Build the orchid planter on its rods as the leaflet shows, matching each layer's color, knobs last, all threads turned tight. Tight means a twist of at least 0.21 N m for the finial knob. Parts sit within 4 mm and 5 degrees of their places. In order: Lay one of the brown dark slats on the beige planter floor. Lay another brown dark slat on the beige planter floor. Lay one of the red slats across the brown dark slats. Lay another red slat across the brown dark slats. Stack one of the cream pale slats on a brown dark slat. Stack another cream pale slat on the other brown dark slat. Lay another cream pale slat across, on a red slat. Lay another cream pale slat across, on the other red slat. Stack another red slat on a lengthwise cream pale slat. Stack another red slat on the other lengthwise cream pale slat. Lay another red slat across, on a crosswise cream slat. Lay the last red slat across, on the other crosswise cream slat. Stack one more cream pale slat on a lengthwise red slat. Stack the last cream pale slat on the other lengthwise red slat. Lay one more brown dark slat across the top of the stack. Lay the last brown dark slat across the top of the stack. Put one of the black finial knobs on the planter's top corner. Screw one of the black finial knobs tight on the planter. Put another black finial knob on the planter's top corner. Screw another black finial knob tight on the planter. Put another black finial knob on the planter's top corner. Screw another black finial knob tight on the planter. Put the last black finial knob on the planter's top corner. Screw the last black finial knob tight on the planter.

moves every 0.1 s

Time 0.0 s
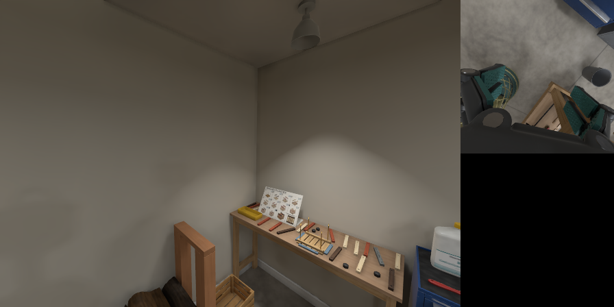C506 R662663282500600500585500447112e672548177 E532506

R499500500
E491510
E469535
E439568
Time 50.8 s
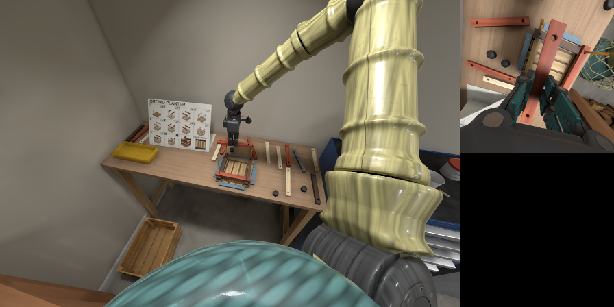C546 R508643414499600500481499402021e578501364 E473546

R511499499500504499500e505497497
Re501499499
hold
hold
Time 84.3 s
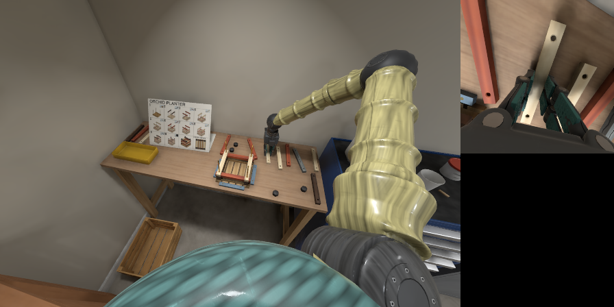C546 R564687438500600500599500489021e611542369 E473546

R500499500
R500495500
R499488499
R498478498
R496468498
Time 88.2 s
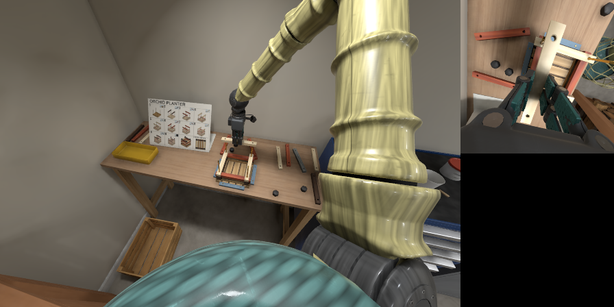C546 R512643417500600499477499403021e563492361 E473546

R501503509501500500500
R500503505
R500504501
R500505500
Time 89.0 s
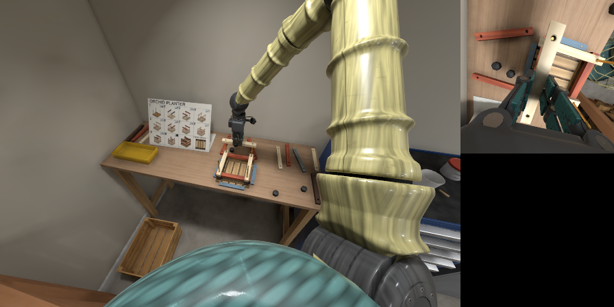C546 R513647420500600500477500403021e562495363 E473546

hold
hold
R500505500
R500513500e495507506
R500525500e490514511
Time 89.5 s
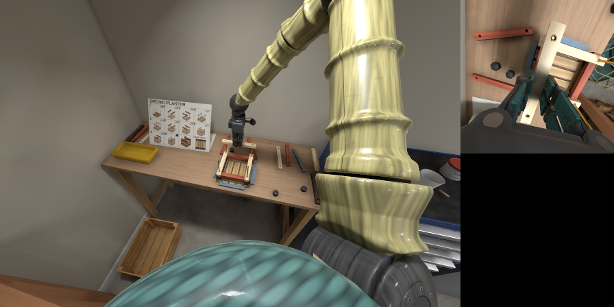C546 R513650420500600500477500403021e561497365 E473546

R499533500e487519514
R499534500e488520514
R500531499e489519513
R500522499e492514509
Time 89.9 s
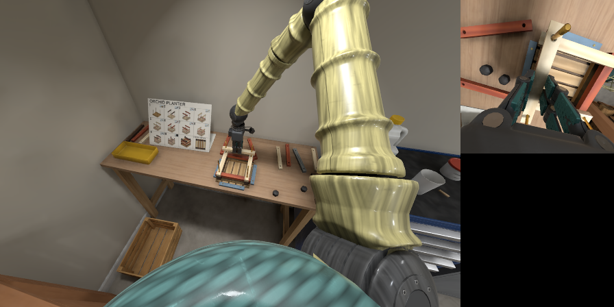C546 R513664420500600500477500403021e556505370 E473546

R500513499e495508505
R499504499e498503502
R500501499500500500510e499500501
Re498500500
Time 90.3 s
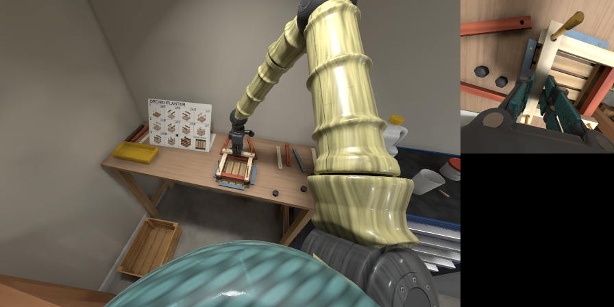C546 R513668420500600500477500403023e555508372 E473546

hold
R499499499500500500500
hold
hold
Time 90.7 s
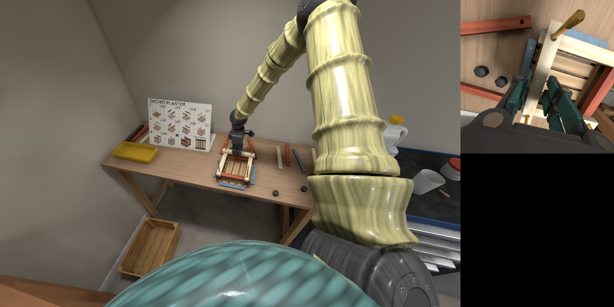C546 R513668420500600500477500403031e555508372 E473546

R500500500
hold
hold
R500494499
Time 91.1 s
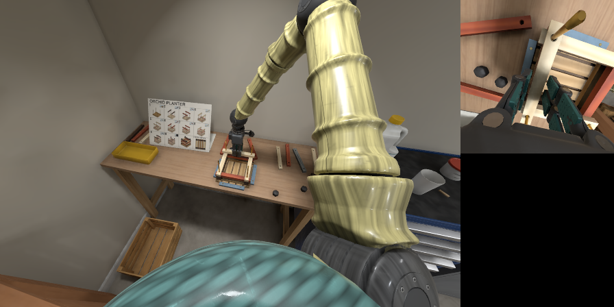C546 R513668420500600500477500403031e555508372 E473546

R500488499
R500478500
R499468500e510480487
R499457499e513473482
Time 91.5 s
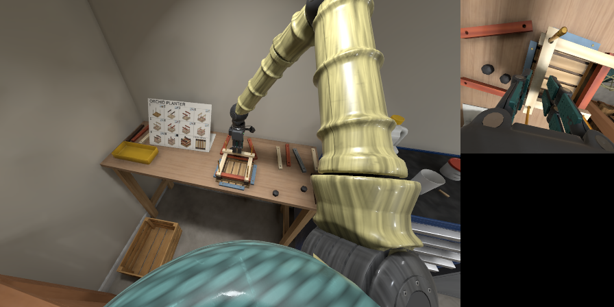C546 R513659420500600500477500403031e558502368 E473546

R497450500500499500500e515472479
R487461504500491500500e510485487
R474476508499482500500e502500499
R467491511499476499500e496511509
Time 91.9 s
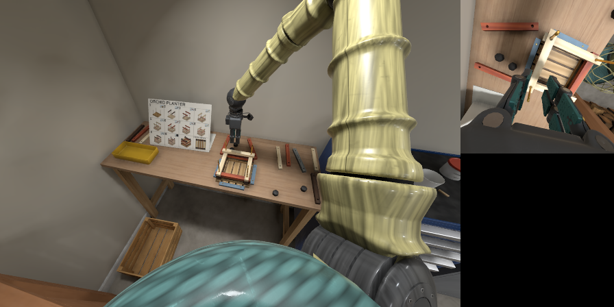C546 R509643421500600501486500401031e562495364 E473546

R464499513500473499500e493516513
R465501511500472500500e492519514
R465500510500472501500e491519513
R464500510500472501500
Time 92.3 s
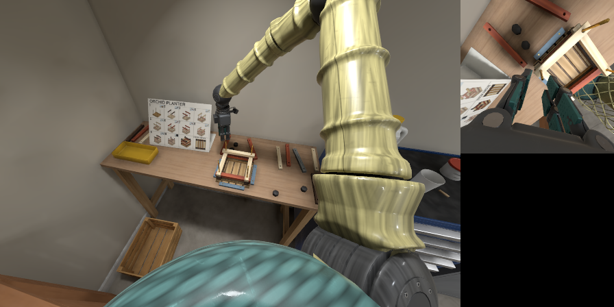C546 R494642426500600500526500404031e558502368 E473546

R464500511500472500500
R465500511500473500500
R468500509500475501500
R473500507500479501500e488513508
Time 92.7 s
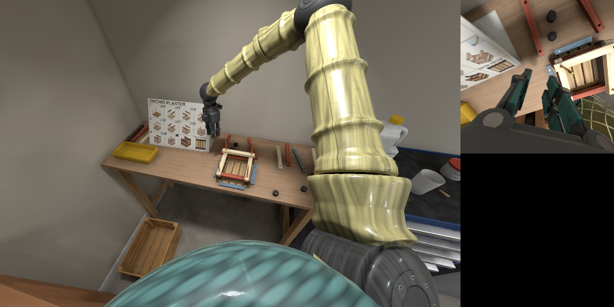C546 R478642432500600499566499425031e554511374 E473546

R479500506501484500500
R485499504501489500500
R491500502500493500500
hold
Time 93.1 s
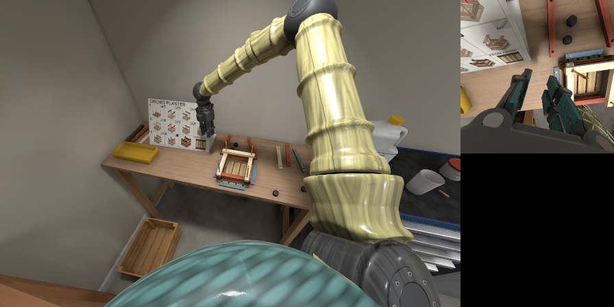C546 R472642434501600500578499438031e550515376 E473546

hold
hold
hold
B501500501
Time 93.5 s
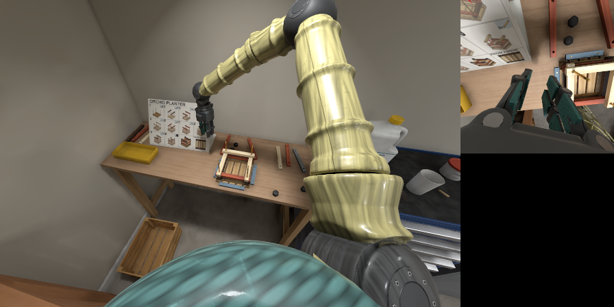C546 R471642434500600500579500439031e550515376 E473546

B507500508
B517500521
R496502502500500500500 B528501534
R494503502 B539502547
